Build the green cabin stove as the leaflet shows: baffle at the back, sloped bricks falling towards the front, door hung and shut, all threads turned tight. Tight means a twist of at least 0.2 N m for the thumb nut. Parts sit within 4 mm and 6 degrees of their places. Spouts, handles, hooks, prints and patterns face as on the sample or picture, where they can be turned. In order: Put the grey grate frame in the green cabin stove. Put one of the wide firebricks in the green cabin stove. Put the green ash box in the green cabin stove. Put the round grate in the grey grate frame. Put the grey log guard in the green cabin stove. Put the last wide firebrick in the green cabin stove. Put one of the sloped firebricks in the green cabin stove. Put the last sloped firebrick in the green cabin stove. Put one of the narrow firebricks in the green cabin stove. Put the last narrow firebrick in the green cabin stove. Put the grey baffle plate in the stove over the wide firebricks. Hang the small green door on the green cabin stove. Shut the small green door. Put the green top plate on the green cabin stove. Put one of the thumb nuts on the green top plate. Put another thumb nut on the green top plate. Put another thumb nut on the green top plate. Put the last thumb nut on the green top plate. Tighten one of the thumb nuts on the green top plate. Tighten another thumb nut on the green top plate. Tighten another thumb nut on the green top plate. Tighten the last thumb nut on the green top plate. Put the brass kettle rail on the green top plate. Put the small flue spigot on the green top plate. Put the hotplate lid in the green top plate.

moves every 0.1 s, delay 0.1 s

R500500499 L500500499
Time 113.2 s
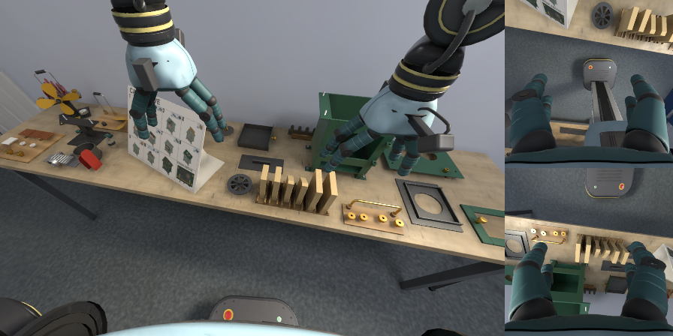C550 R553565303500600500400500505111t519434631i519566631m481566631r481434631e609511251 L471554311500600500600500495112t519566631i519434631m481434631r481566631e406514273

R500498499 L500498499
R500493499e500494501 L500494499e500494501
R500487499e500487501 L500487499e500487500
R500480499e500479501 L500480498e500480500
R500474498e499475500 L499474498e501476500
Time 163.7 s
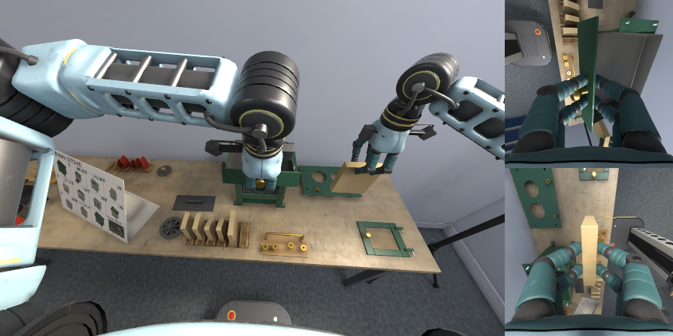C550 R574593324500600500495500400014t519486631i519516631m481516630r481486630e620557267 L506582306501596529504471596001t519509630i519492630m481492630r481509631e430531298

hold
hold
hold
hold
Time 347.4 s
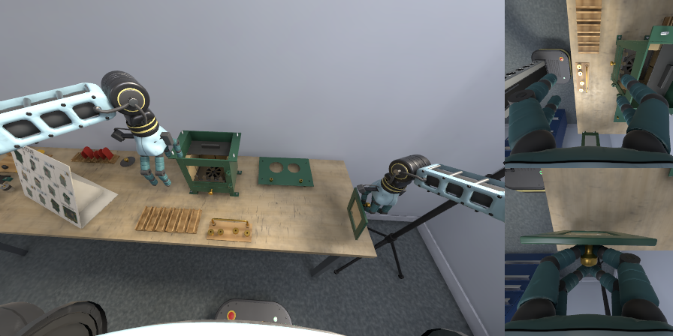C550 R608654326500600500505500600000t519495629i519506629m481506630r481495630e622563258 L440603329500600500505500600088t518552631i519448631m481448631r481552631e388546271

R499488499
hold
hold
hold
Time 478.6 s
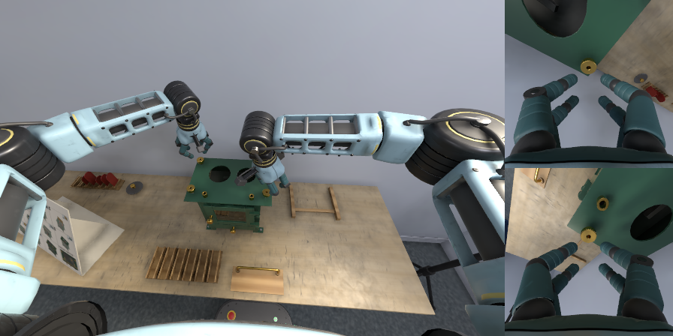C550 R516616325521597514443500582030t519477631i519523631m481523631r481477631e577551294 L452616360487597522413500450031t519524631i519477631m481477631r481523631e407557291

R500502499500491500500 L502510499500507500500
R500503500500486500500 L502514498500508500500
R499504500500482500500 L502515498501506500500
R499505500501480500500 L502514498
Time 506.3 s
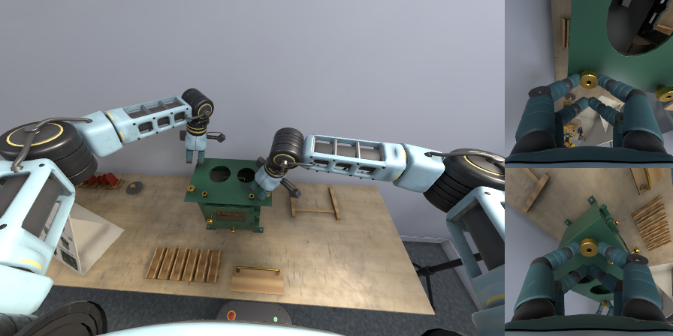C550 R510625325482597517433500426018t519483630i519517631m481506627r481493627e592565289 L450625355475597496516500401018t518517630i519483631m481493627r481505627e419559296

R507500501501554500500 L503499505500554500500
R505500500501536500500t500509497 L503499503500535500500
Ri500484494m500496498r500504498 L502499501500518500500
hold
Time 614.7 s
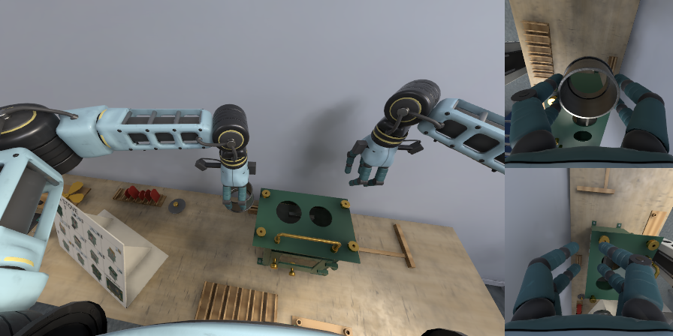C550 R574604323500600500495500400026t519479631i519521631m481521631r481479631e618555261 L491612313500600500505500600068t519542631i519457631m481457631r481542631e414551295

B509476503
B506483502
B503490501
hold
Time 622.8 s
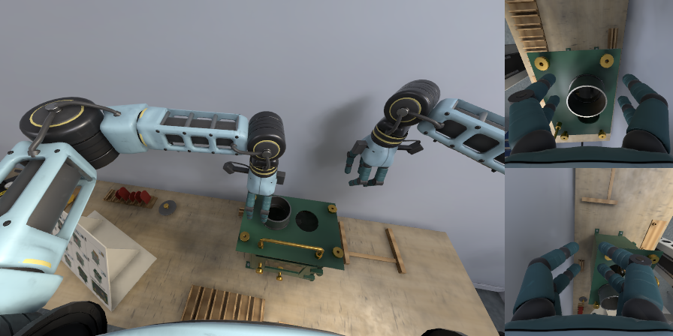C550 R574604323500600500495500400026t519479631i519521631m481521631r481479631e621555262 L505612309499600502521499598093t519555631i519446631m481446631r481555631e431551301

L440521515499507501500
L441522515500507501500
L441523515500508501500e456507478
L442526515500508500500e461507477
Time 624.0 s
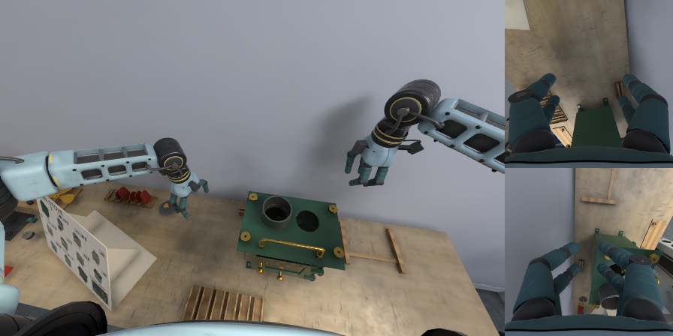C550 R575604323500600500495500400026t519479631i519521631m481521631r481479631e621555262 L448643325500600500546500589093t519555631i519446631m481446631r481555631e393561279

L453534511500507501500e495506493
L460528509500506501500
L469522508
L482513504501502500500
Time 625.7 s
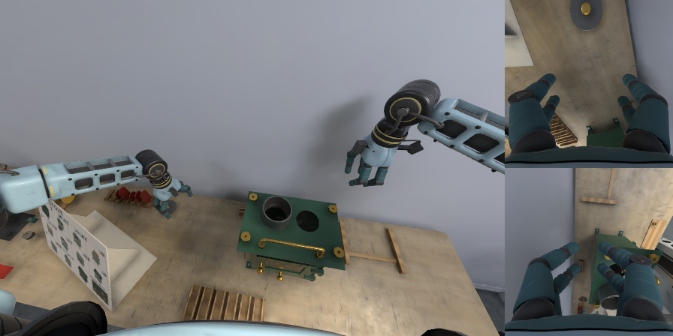C550 R575604323500600500495500400026t519479631i519521631m481521631r481479631e621555262 L429657330500600500554500584093t519555631i519446631m481446631r481555631e390565274

B503518473
B505526462
B505526463
L497501500 B503517477
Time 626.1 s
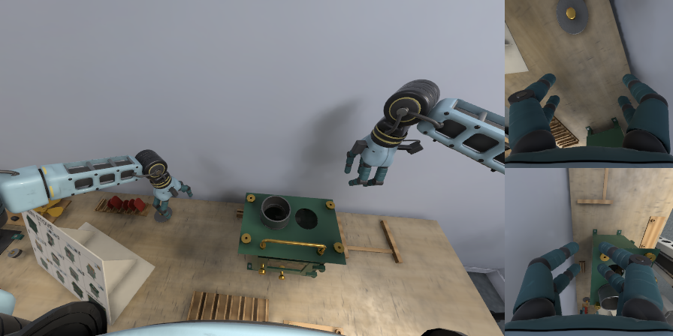C550 R574604323500600500495500400026t519479631i519521631m481521631r481479631e621555264 L429657330500600500554500584093t519555631i519446631m481446631r481555631e390565273

hold
hold
hold
hold
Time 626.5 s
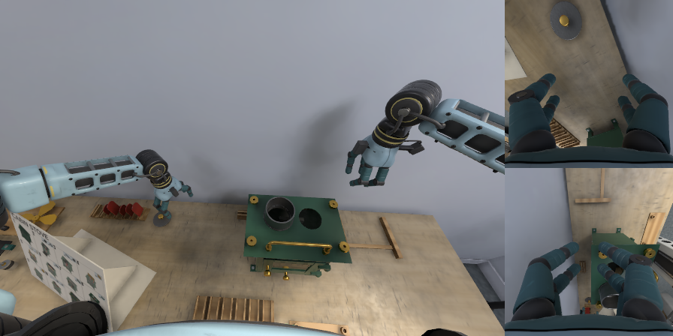C550 R575604323500600500495500400026t519479631i519521631m481521631r481479631e622555262 L430657330500600500554500584093t519555631i519446631m481446631r481555631e391565274

hold
hold
hold
hold
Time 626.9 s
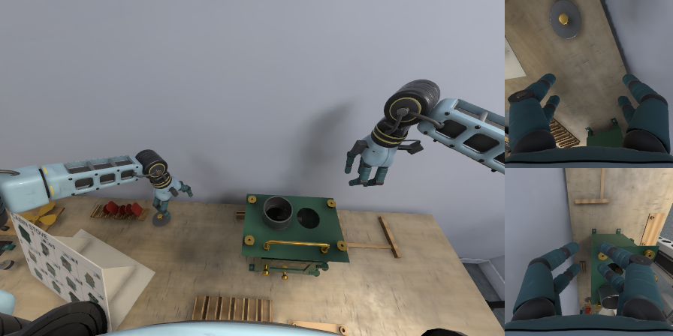C550 R575604323500600500495500400026t519479631i519521631m481521631r481479631e622555262 L429657330500600500554500584093t519555631i519446631m481446631r481555631e391565274

hold
hold
hold
hold
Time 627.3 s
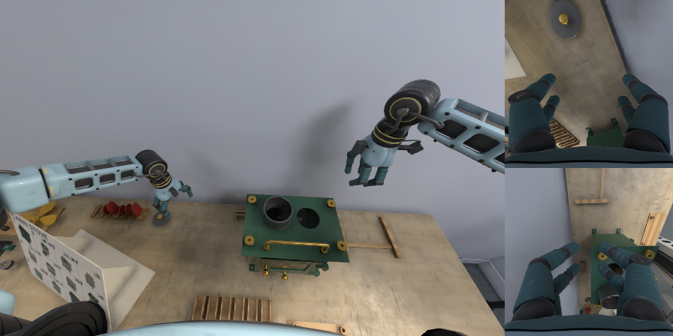C550 R575604323500600500495500400026t519479631i519521631m481521631r481479631e621555262 L429657330500600500554500584093t519555631i519446631m481446631r481555631e390565275

L488507500500494500500t500494500i500505500m500505500r500495500
L477514501500487500500t500488500i500511500m500511500r500489500
L468520501500481500500m500511500r500489500
L464522501500479500500t500489500i500511500m500511500r500489500
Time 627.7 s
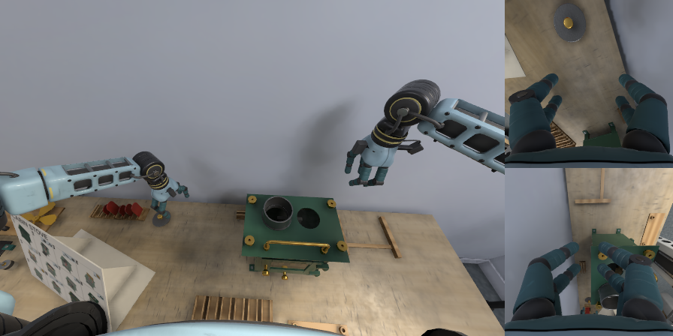C550 R575604323500600500495500400026t519479631i519521631m481521631r481479631e621555262 L425660330500600500546500589079t519547631i519452632m481452631r481548631e390566274

L463522502500479500500t500489500i500511500m500511500r500489500
L463523502500479500500t500488500i500511500m500511500r500489500
L464525502500479500500t500488500i500511500m500511500r500489500
L466527502501480501500t500490500i500512500m500512500r500488500
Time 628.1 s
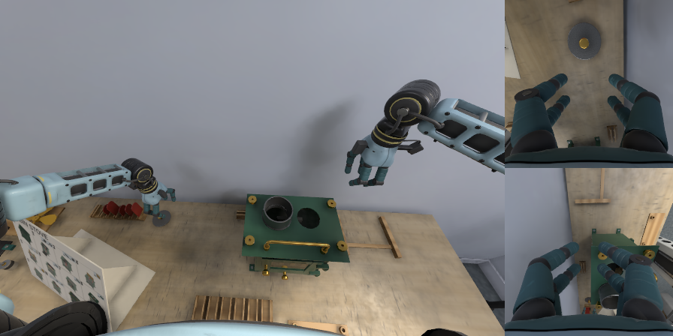C550 R575604323500600500495500400026t519479631i519521631m481521631r481479631e622555262 L414667331501600500525500597057t519535631i519462632m481462631r481538631e389569272

L474529502501485501500t500495500i500505500m500505500r500495500
L484528500501490501500t500497500i500506500m500506500r500494500
L493520499t500497499i500505499m500504499r500496499
Lt500492498i500512497m500511497r500489497
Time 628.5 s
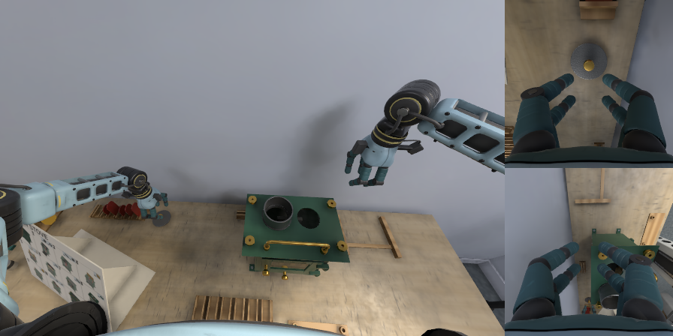C550 R575604323500600500495500400026t519479631i519521631m481521631r481479631e622555262 L404678332500600500505500600038t519526631i519472632m481472632r481528632e391573273

Lt500499500i500502500m500502500r500498500
Li500499500
Lm500497501r500503501
Lt500502500
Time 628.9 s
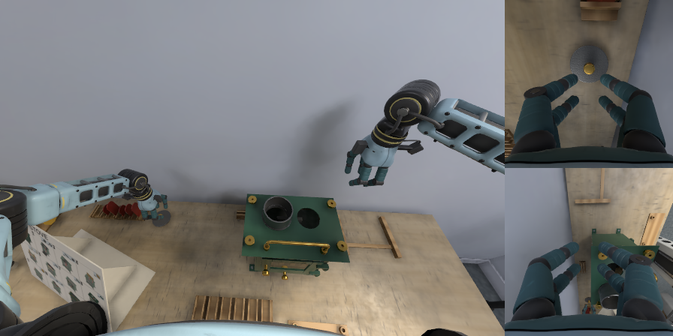C550 R575604323500600500495500400026t519479631i519521631m481521631r481479631e622555262 L403680331500600500504500600030t519523631i519477631m481477631r481523631e392575274

hold
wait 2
L501510500
L501520500
L501526500
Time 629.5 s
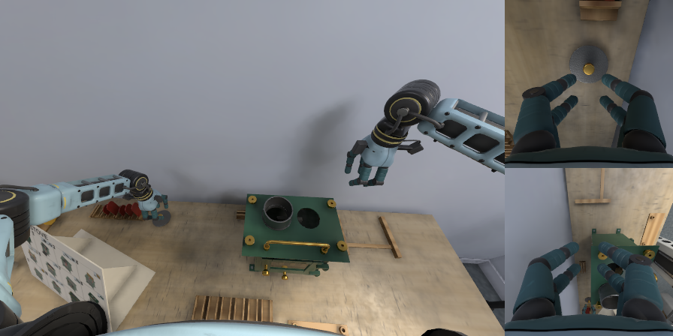C550 R575604323500600500495500400026t519479631i519521631m481521631r481479631e622555262 L404681332500600500504500600034t519525631i519475631m481475631r481525631e393575274

L501524499
L501521499
L501517499
L500511499
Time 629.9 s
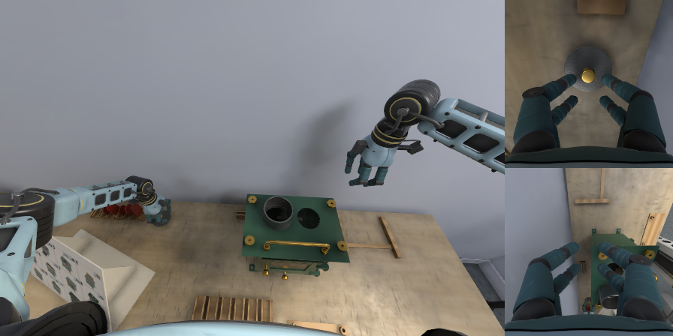C550 R575604323500600500495500400026t519479631i519521631m481521631r481479631e622555262 L404690332500600500504500600034t519525631i519475631m481475631r481525631e397581276

hold
hold
hold
Lt500495500i500505500m500506500r500494500
Lt500488500i500512500m500512500r500488500
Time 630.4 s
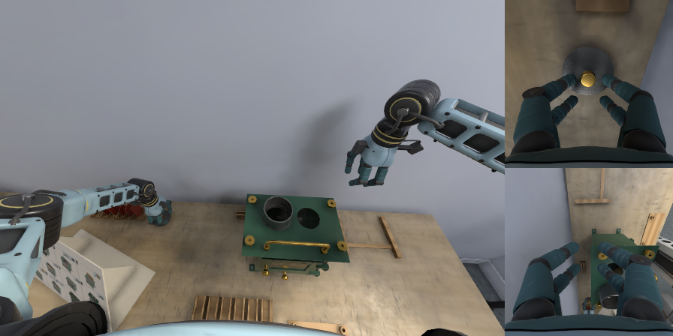C550 R575604323500600500495500400026t519479631i519521631m481521631r481479631e622555262 L404692332500600500504500600034t519525631i519475631m481475631r481525631e399583277

Lt500491500i500509500m500509500r500491500
Lt500493497i500512496m500512496r500488496
Lt500485493i500526488m500525488r500475488
Lt500476487i500538476m500535477r500465477
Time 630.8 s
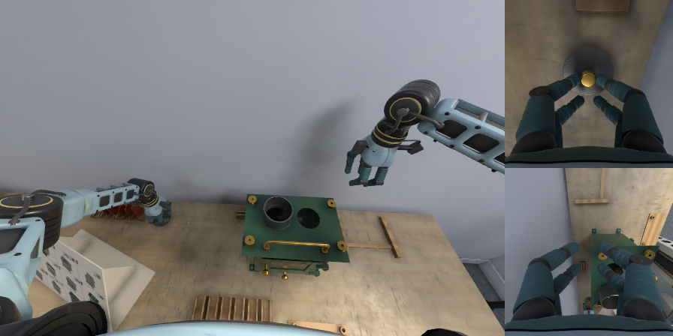C550 R575604323500600500495500400026t519479631i519521631m481521631r481479631e622555262 L404692332500600500504500600017t519516630i519483631m481488630r481513630e399583277

L501498499t500475487i500538475m500530479r500470479
L501494499i500537476m500526482r500474482
L501488499t500475487i500537476
L500479499
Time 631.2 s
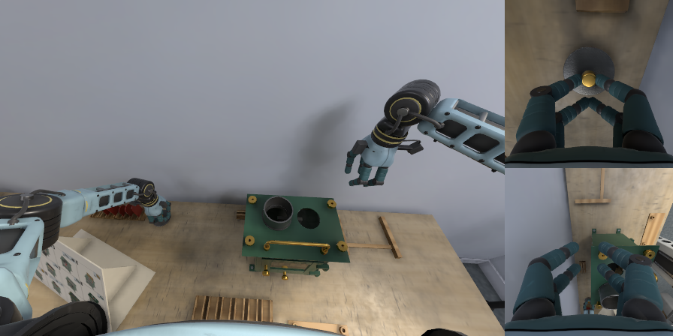C550 R575604323500600500495500400026t519479631i519521631m481521631r481479631e622555262 L404691332500600500504500600014t519515629i519485630m481495626r481505626e399583277

L501472498i500537477
L508461498t499476488i500536477m500525483r500475483e484475495
L518454496e484472495
L530450495t500477489i500536478m500524484r500476484
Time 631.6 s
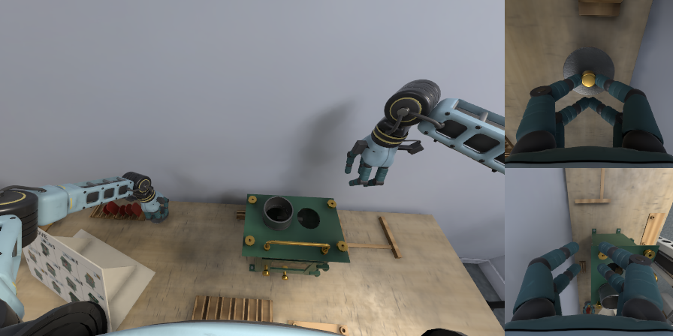C550 R575604323500600500495500400026t519479631i519521631m481521631r481479631e622555262 L405681332500600501504499600014t519514629i519485630m481495626r481505626e394577275

L540450493
L547451493
L549452493t500478489i500535479m500523485r500477485
L550452493t500479489m500522485
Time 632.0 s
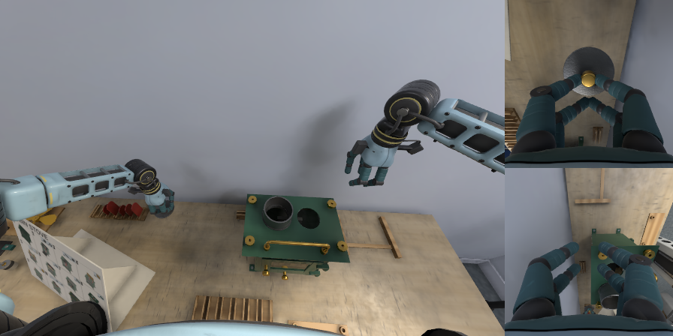C550 R575604323500600500495500400026t519479631i519521631m481521631r481479631e622555262 L418665330500600501504499600014t519514630i519484631m481495627r481505627e389568272

L550453492t500479490i500534480m500522486r500478486
L550453492
L549453492
L549453493e511485516
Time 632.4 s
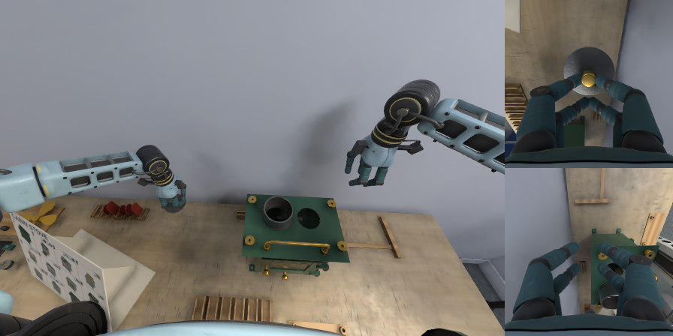C550 R575604323500600500495500400026t519479631i519521631m481521631r481479631e622555262 L435649328500600501504499600014t519514630i519484631m481495627r481505627e389564274

L550452493
L550453492
L550453492t500480491i500533481m500521487r500479487
L549453492
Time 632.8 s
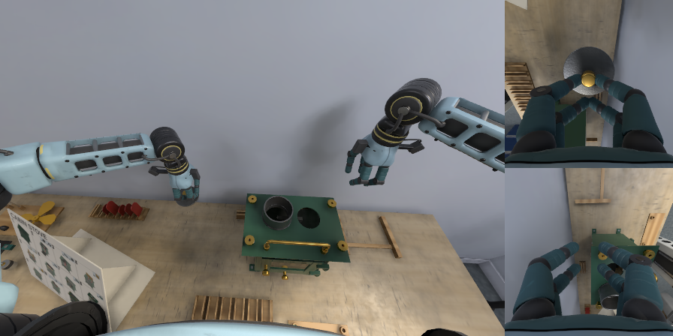C550 R575603323500600500495500400026t519479631i519521631m481521631r481479631e622555262 L452632326500600501504499600014t519514630i519484631m481495627r481505627e393558279

L549453492
L549453493
L549453492t500481491i500532481m500520487
L547454492i500532482r500480488
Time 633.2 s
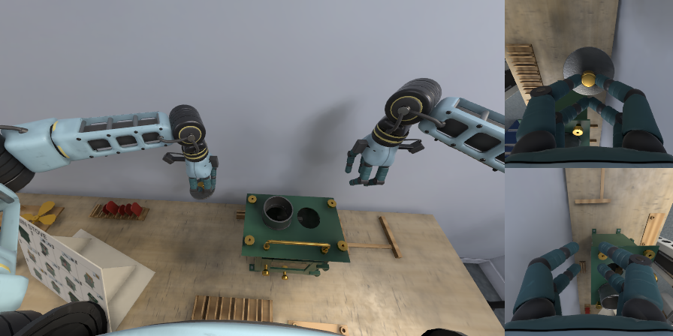C550 R575603323500600500495500400026t519479631i519521631m481521631r481479631e621555262 L469617324500600500504500600014t519514630i519484630m481495627r481505627e401553286

L544457493m500520488e532481518
L537463494500501499500e528483514
L529471495e525486511
L517482496e515491506
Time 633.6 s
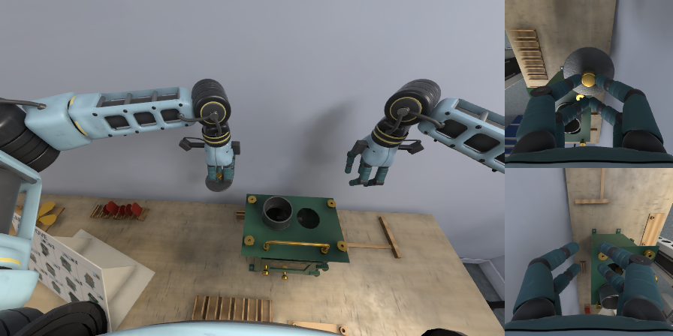C550 R575604323500600500495500400026t519479631i519521631m481521631r481479631e621555262 L483603322500600500505500600014t519514630i519484631m481495627r481505627e411547293

hold
L501497498500500500500
hold
hold
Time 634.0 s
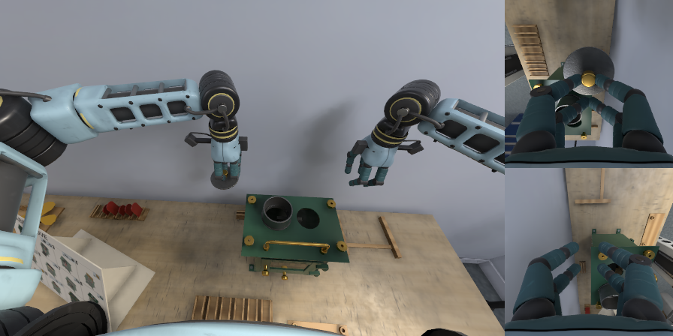C550 R575604323500600500495500400026t519479631i519521631m481521631r481479631e621555262 L487600322500600500505500600014t519514630i519484631m481495627r481505627e415545294

hold
hold
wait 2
L498499499
hold
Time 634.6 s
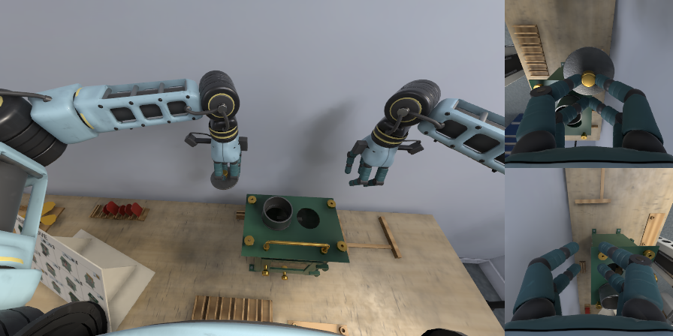C550 R575604323500600500495500400026t519479631i519521631m481521631r481479631e621555262 L487601322500600500505500600014t519514630i519484631m481495627r481505627e415545294

hold
L499498498
hold
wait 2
B499497500
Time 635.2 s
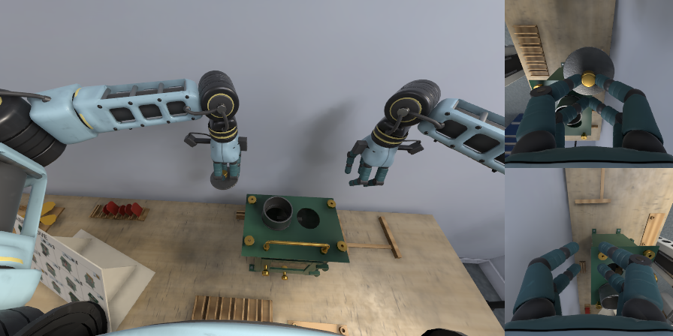C550 R575604323500600500495500400026t519479631i519521631m481521631r481479631e621555262 L486601322500600500505500600014t519514630i519484631m481495627r481505627e415545294

B496487500
B491474500
B487462501
B484453501
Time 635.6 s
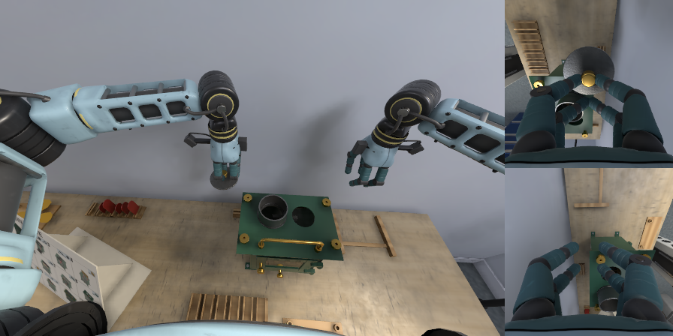C550 R576603322501600500495500400026t519479631i519521631m481521631r481479631e622555261 L487601321501600500505500600014t519514630i519484630m481495627r481505627e416545294

B483449501
Lt500482492i500531482m500519488r500481488 B483450500
B485456500
B488466501
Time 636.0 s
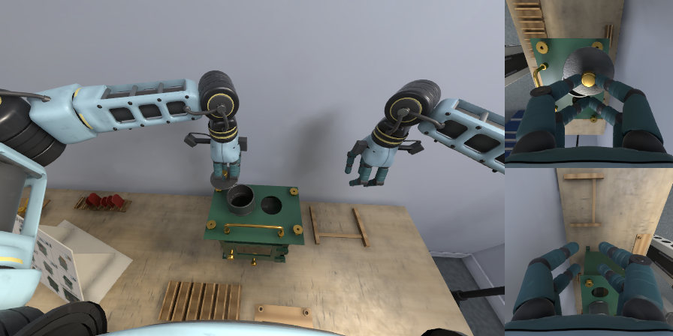C550 R574604323500600500495500400026t519479631i519521631m481521631r481479631e617555264 L486600322500600500505500600014t519514630i519484630m481495627r481505627e410545296

B492478501
hold
hold
hold
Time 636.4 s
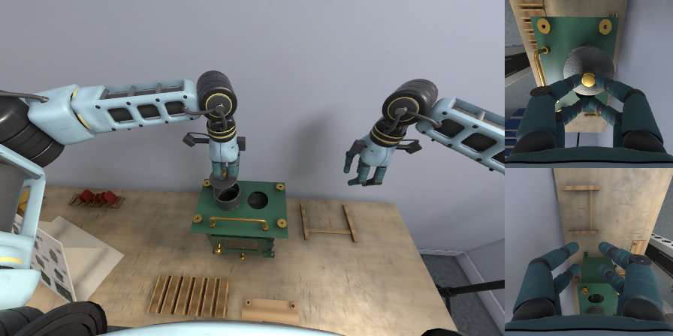C550 R573604323500600500495500400026t519479631i519521631m481521631r481479631e619555263 L485601322500600500505500600014t519514630i519484630m481495627r481505627e412545295

hold
hold
hold
hold
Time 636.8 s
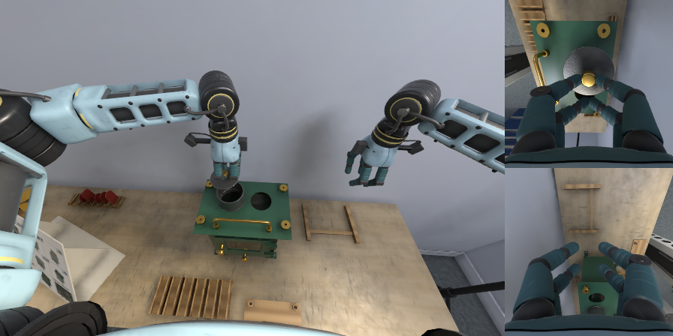C550 R575604322500600500495500400026t519479631i519521631m481521631r481479631e622555262 L487601322500600500505500600014t519514630i519484630m481495627r481505627e415545294

hold
hold
L514494497
L531489494
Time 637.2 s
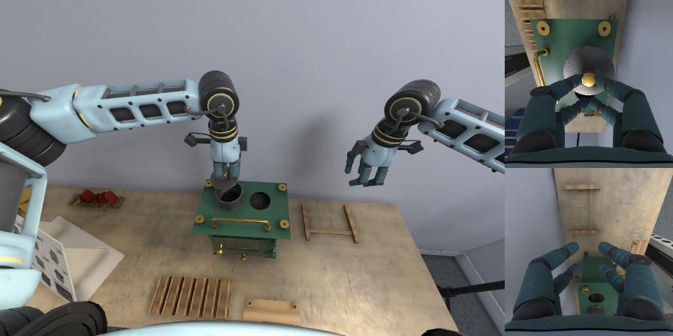C550 R575604323500600500495500400026t519479631i519521631m481521631r481479631e621555262 L487601322500600500505500600014t519514630i519484630m481495627r481505627e415545294

L548485491
L554487489
L552499490
L544514492
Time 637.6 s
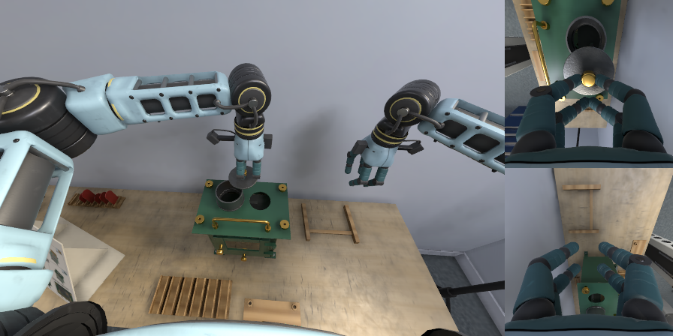C550 R575604323500600500495500400026t519479631i519521631m481521631r481479631e621555262 L502597320500600500505500600014t519514630i519484630m481495627r481505627e426543298

L528532494
L513543496
L502543498
L499536498
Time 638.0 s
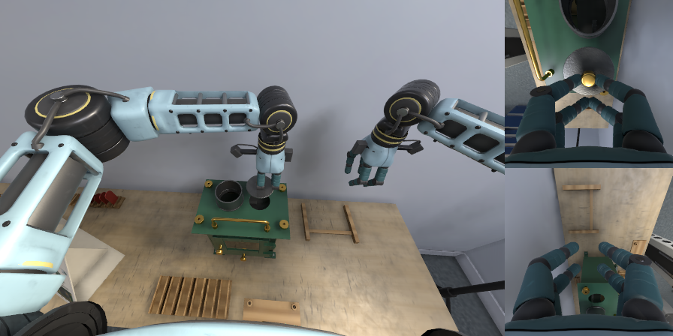C550 R574604323500600500495500400026t519479631i519521631m481521631r481479631e621555262 L512608318500600500505500600014t519514630i519484630m481495627r481505627e437547301

L498522498
L499510498
hold
hold
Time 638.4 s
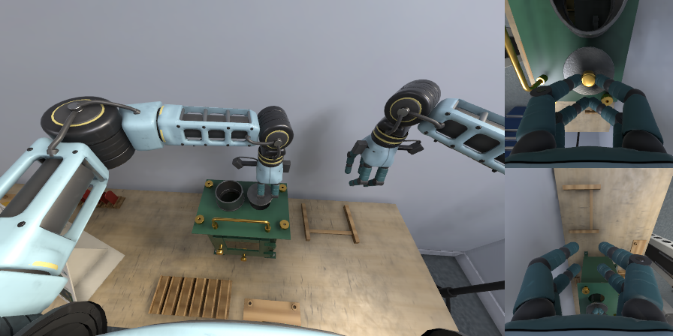C550 R575604323500600500495500400026t519479631i519521631m481521631r481479631e621555262 L512616318500600500505500600014t519514630i519484630m481495627r481505627e438551301

hold
hold
hold
L499502499500500504500
L500507499500500509500
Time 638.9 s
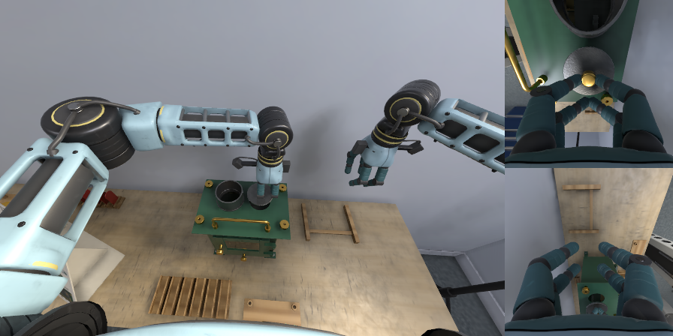C550 R575604323500600500495500400026t519479631i519521631m481521631r481479631e621555262 L512616318500600500505500600014t519514630i519484630m481495627r481505627e438551301

L501511498500500513500
L501512498501500514500
L501512498501500511500
L500511498501500508500
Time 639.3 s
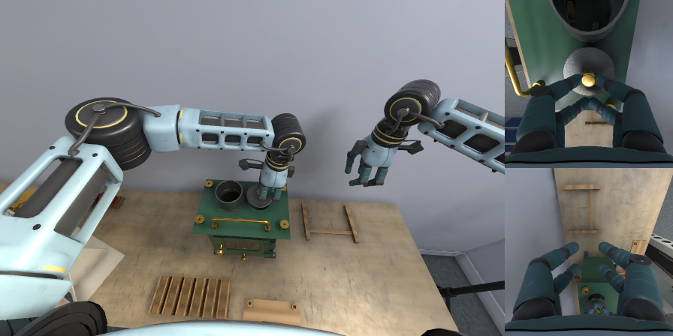C550 R575604323500600500495500400026t519479631i519521631m481521631r481479631e621555262 L512620318486599500505501600014t519514630i519484630m481495627r481505627e445552301

L499510498
L499508499
L500505499
L502502499
